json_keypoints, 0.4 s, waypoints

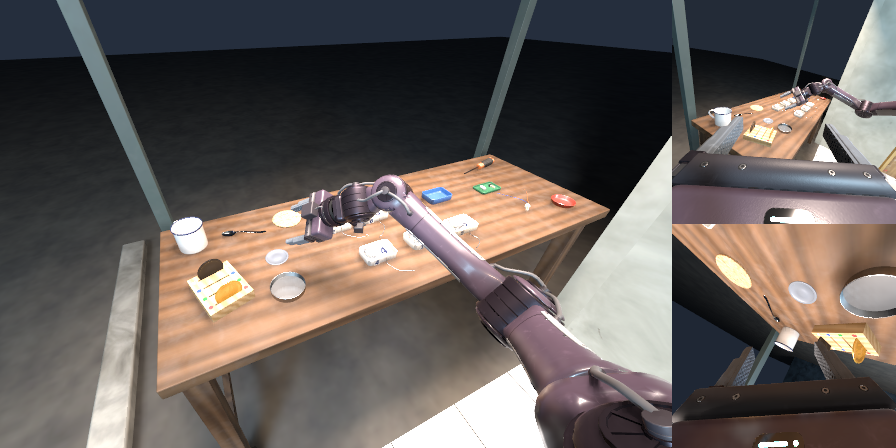R 716 -191 150, 66 51 -55, -75 43 -50, 82. L 478 331 321, 46 -88 -7, -87 -47 13, 110. Camera 134 -36 597, 72 -34 -60, -42 -91 0
{"right": {"points": [637.0, -252.0, 216.2, 754.7, -213.3, 175.6, 678.3, -169.1, 124.4]}, "left": {"points": [422.4, 436.8, 329.5, 421.0, 300.3, 329.4, 534.7, 361.1, 312.5]}}

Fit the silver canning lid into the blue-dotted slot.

{"right": {"points": [679.7, -207.2, 165.3, 788.8, -200.2, 94.2, 730.1, -117.3, 85.5]}, "left": {"points": [422.3, 437.3, 329.2, 420.8, 300.8, 329.2, 534.6, 361.6, 312.4]}}
